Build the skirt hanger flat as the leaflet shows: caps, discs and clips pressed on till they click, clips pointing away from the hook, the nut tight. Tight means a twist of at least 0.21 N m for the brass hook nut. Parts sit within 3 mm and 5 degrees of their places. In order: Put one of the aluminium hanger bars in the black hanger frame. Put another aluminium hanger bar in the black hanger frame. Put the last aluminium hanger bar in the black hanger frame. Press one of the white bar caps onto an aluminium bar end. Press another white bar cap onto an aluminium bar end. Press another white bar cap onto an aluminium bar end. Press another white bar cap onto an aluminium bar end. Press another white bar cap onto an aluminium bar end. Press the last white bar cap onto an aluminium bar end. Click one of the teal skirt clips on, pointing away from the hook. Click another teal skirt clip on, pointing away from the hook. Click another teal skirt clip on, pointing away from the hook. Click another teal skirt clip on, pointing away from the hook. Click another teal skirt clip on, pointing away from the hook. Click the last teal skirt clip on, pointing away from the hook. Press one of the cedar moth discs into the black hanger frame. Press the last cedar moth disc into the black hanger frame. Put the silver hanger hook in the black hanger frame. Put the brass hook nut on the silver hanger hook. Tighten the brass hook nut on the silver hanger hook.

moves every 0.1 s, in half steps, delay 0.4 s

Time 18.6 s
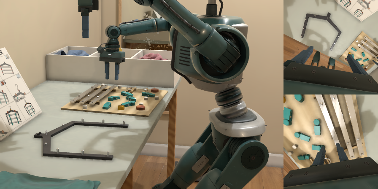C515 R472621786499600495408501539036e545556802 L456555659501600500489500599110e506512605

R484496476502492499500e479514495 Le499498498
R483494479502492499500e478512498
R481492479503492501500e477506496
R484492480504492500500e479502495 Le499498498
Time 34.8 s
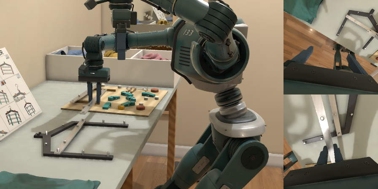C515 R461622678501600500401501516019e483571751 L489558578501600500489500599110e549530542

R509498394
R508500409498498501500
R504498437
R502498461
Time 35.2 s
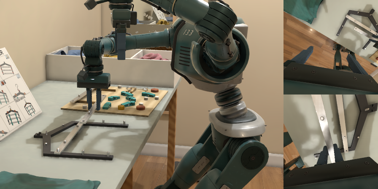C515 R462622654502600501401502514019e478571728 L489558578501600500489500599110e549530542

R500498483
hold
hold
hold
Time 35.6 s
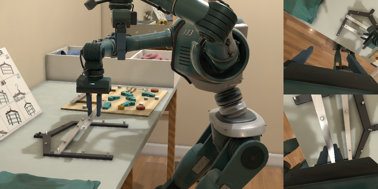C515 R464622637502600500401502513019e479570710 L489558578501600500489500599110e549530542

hold
R500534500
R502568499500502500500
R502576499
R500558500
R499538498
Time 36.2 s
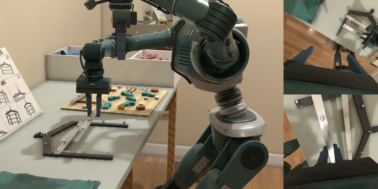C515 R464622636502600500401502513019e480570708 L489558578501600500489500599110e549530542

R499526498e502504499
R500520500
R500518500
R500520500
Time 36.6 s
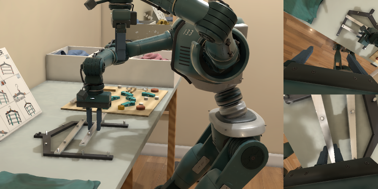C515 R464635636502600500401502514019e481577708 L489558578501600500489500599110e549530542

R499514498
hold
hold
R500500500
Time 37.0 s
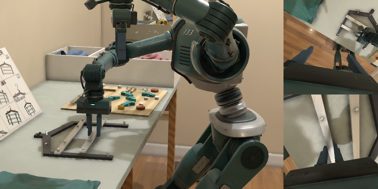C515 R464640636501600500401501514019e481579707 L489558578501600500489500599110e549530542

hold
hold
R500500500500500500511
hold
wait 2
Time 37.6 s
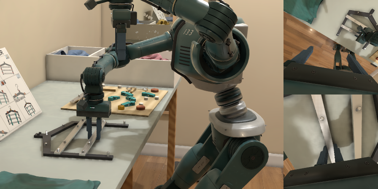C515 R464642636501600500401501514019e482580707 L489558578501600500489500599110e549530542

R500494500
R500484500
R501464502
R500444504
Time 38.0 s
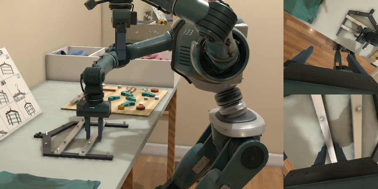C515 R464642636501600500401501514030e482580707 L489558578501600500489500599110e549530542

R499436515500500500506
R497446531
R491464557
R487482580
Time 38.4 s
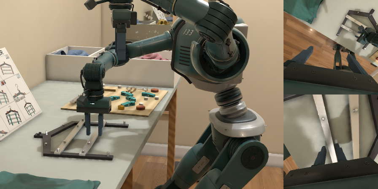C515 R464637636501600500401501514030e481578707 L489558578501600500489500599110e549530542

R484496598502502499500
R483500607e500496603
R482500611500502500500e507496604
R481500614500502500500e515494608
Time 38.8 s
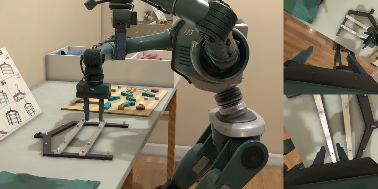C515 R463627644501600500401501514036e479574714 L489558578501600500489500599110e549530542

R483502613
R482502611502502499500
R482500611502504499500
R480500612
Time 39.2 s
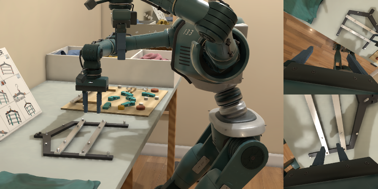C515 R459626666501600500401501515036e479573735 L489558578501600500489500599110e549530542

R482502611500504500500
R482502611500504500500
R483500613e549486573
R482500611502504499500
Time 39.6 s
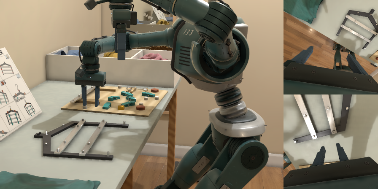C515 R456627690501600500401501517036e484573755 L489558578501600500489500599110e549530542

R480500612
R480500612499504498500
R480500612
R482500611500504500500
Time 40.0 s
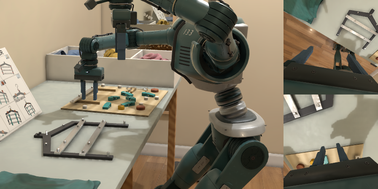C515 R453627711501600500402501519036e494571772 L489558578501600500489500599110e549530542

R482500611
R482500611
R482502611500502500500e533488524
R480502612
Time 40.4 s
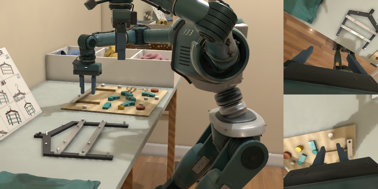C515 R449627734501600499402502521036e504570783 L489558578501600500489500599110e549530542

R482500605
R484500594503502501500
R487500573
R491500548500502500500
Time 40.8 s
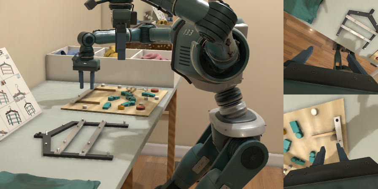C515 R446627761501600499403501523036e512568789 L489558578501600500489500599110e549530542

R497500525500502500500
R499500509
hold
hold
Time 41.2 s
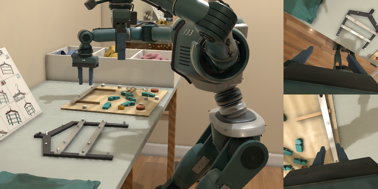C515 R443627779501600500403501524036e515567791 L489558578501600500489500599110e549530542

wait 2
R500514500
R501530502
R501544502
R500548500
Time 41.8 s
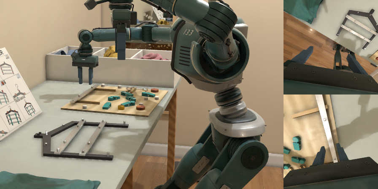C515 R443627781501600500403501525036e516567791 L489558578501600500489500599110e549530542

R499542498
R500532500
R500516500
hold
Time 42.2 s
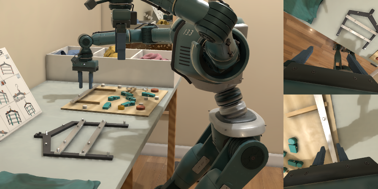C515 R443632781501600500403501525036e515569791 L489558578501600500489500599110e549530542

hold
R500500500500500500474
hold
hold
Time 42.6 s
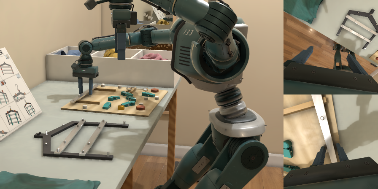C515 R443639781501600500403501525036e515571791 L489558578501600500489500599110e549530542

hold
hold
hold
R500498500
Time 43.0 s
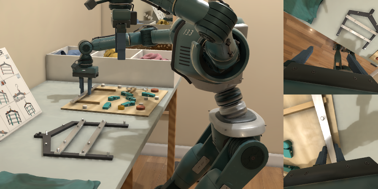C515 R443639781501600500403501525020e515571791 L489558578501600500489500599110e549530542

R500488500
R500472500
R501448497
R505430490e502472506
R511430468e507474506 L500500500
R517442444
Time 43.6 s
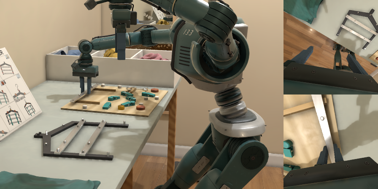C515 R443637781501600500403501525019e515571791 L489558578501600500489500599110e549530542

R525466420
R530486403502498499500
R532498392
R532498387499498498500
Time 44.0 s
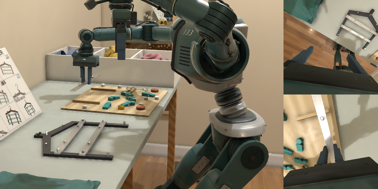C515 R444624776500600500403500525019e516566792 L489558578501600500489500599110e549530542

R532500387497496499500
R533500389e466500477
R533500389500496500500
R533498389500496500500
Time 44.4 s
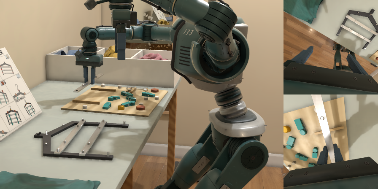C515 R450621756501600501403500524019e515566791 L489558578501600500489500599110e549530542

R532500387
R533500389497496499500
R533498389
R533498389500496500500
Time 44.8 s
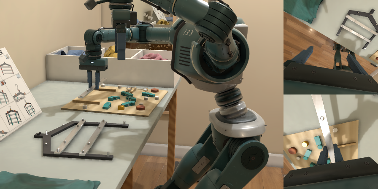C515 R456621732501600501402501522019e508567786 L489558578501600500489500599110e549530542

R532500387500496500500e445506427
R532500387500496500500e446502420
R531498390498496501500e451500416
R531500390498496501500
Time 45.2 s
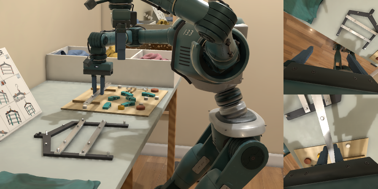C515 R463621709501600500402501520019e497569776 L489558578501600500489500599110e549530542

R533500389497496499500
R532500387499496498500
R532498387500496500500
R532498387
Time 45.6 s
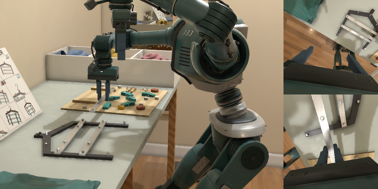C515 R469621685501600500401501517019e486570759 L489558578501600500489500599110e549530542

R532498387498498501500
R531500390
R528500400498498501500
R525500414e509490417
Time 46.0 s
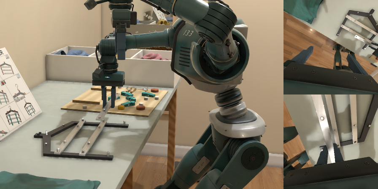C515 R476621662502600501401502514019e479572738 L489558578501600500489500599110e549530542

R518498440e510492441
R512498463e507496463
R504500483
hold
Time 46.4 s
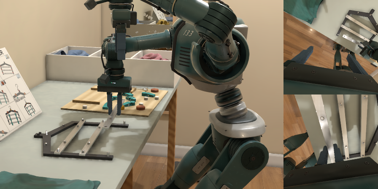C515 R482621640502600500401502513019e478572715 L489558578501600500489500599110e549530542

hold
hold
hold
R500534500
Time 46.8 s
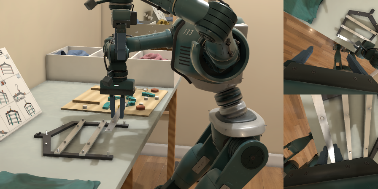C515 R484621633502600500401502513019e480571706 L489558578501600500489500599110e549530542

R502568499
R502576499500502500500
R500558500
R500538500
R500526500
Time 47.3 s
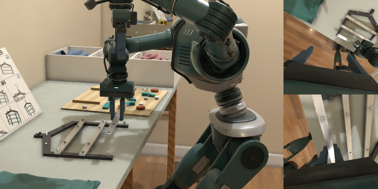C515 R484626633502600500401502513019e480572707 L489558578501600500489500599110e549530542

R499520498
R500520500
R500516500
R500512500
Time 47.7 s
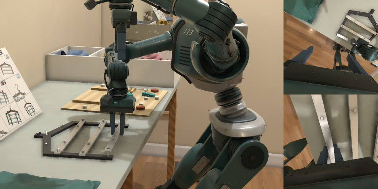C515 R484637633502600500401502514019e481579707 L489558578501600500489500599110e549530542

R500506500
hold
R500500500
hold
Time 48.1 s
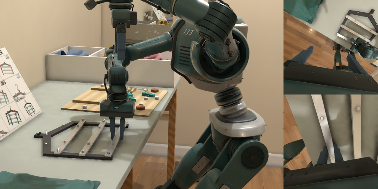C515 R484641633501600500401501514019e482581707 L489558578501600500489500599110e549530542

hold
R500500500500500500511
hold
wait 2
R500496500
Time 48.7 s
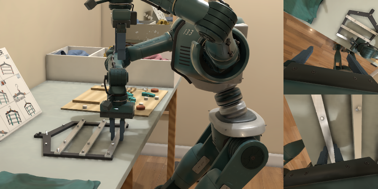C515 R484642633501600500401501514019e482581707 L489558578501600500489500599110e549530542

R500486500
R501468502
R499448503
R500446511502500499504e490466508
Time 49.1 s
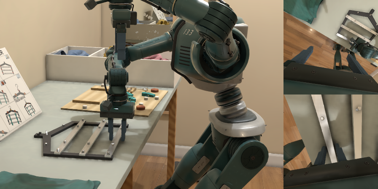C515 R484642633501600500401501514030e482581707 L489558578501600500489500599110e549530542

R498458524502502499500
R495476544500504500500
R492490563500506500500
R488498581500508500500
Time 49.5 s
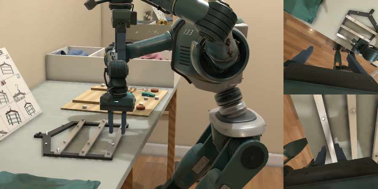C515 R484634633501600499401502514030e481579707 L489558578501600500489500599110e549530542

R485502597502510499500
R486502610502512499500
R486502614500514500500
R486500616500516500500
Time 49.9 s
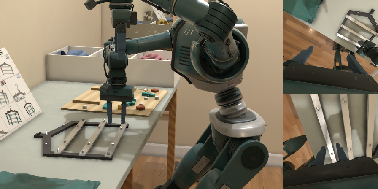C515 R483629643501600500401501517034e479575715 L489558578501600500489500599110e549530542

R484500617501518497500e528488613
R484500615501520497500
R484500615502522499500
R486502614502524499500
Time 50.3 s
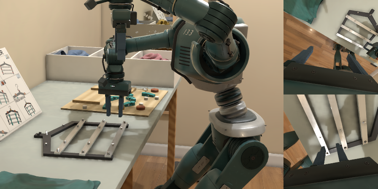C515 R480629666501600499403501526034e480576737 L489558578501600500489500599110e549530542

R486500614500524500500
R486500614500526500500
R484500615502526499500
R484502615502526499500
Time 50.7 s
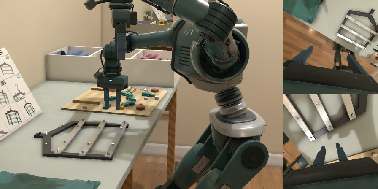C515 R477629687502600500407502538034e487574761 L489558578501600500489500599110e549530542

R484502615502526499500
R486502614500526500500
R484500615500526500500
R484500615503524501500
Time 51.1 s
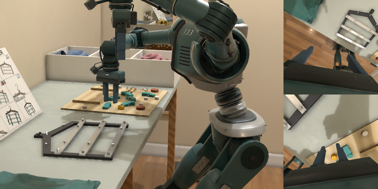C515 R474629714502600500417501556034e502572780 L489558578501600500489500599110e549530542

R484500615502524499500
R486500614500526500500
R484500615500526500500
R484502615500526500500
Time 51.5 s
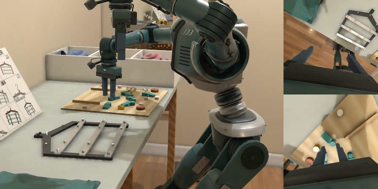C515 R471629739501600500429501570034e518569793 L489558578501600500489500599110e549530542

R484502615500526500500
R484500615503524501500
R483500613503522501500
R483500613500522500500
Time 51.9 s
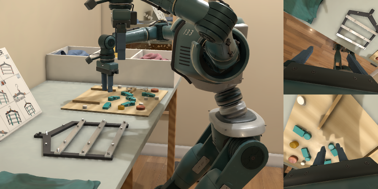C515 R468629763501600500443501582034e531565798 L489558578501600500489500599110e549530542

R484500617500520500500
R484500615500518500500
R482500616503516501500
R483502607503512501500e474502495
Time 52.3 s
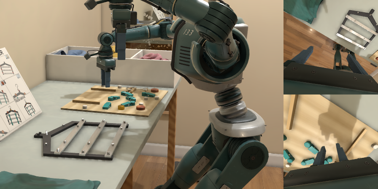C515 R465629787501600500458500591034e537564800 L489558578501600500489500599110e549530542

R485502596503510501500e469502492
R487500578501510502500e467504491
R488504560500508500500e468508489
R491508540502506499500e475504490
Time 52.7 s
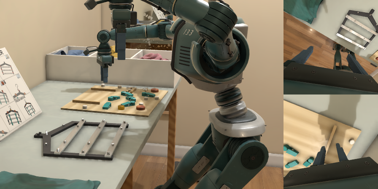C515 R463629811501600500470500595034e535564800 L489558578501600500489500599110e549530542

R495514521502504499500
R498512507
R499508503
hold
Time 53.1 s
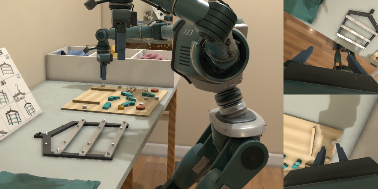C515 R461630827501600500476500597034e529565798 L489558578501600500489500599110e549530542

hold
hold
hold
R501516502500502500500
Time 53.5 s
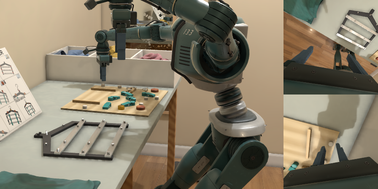C515 R460632829501600501477500597034e526566797 L489558578501600500489500599110e549530542

R499534503
R498540501
R500532500
R500518500
R500506500
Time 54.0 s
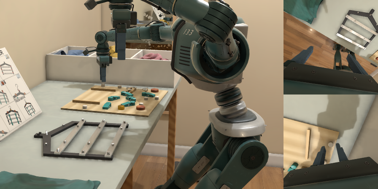C515 R460633829501600501477499597034e526566797 L489558578501600500489500599110e549530542

hold
R500498500501500502475
R500500500
hold
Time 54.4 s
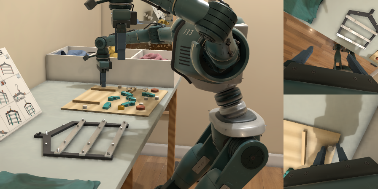C515 R460639829501600501478499598034e525568796 L489558578501600500489500599110e549530542

hold
hold
hold
R500498500
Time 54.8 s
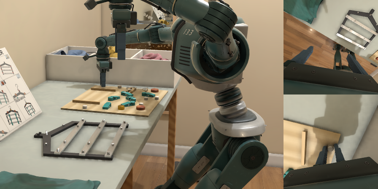C515 R460639829500600501478499598019e525568796 L489558578501600500489500599110e549530542

R500488500
R500474500
R501458497
R505448490
R506458472
R511476449
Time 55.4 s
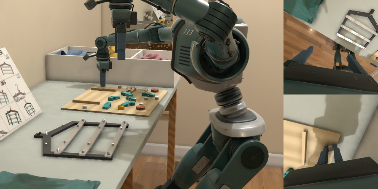C515 R460638829500600501478499597017e525568796 L489558578501600500489500599110e549530542

R516492423
R522496404
R524500393
R525500386
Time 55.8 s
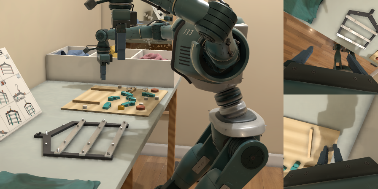C515 R461630827500600501478499598017e529565798 L489558578501600500489500599110e549530542

R525500384
R525500384499500498500
R525502384
R525502384
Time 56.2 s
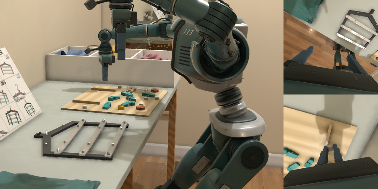C515 R464628808500600502478498598017e537563800 L489558578501600500489500599110e549530542

R523500385
R523500385
R525500384
R525500384e453508488
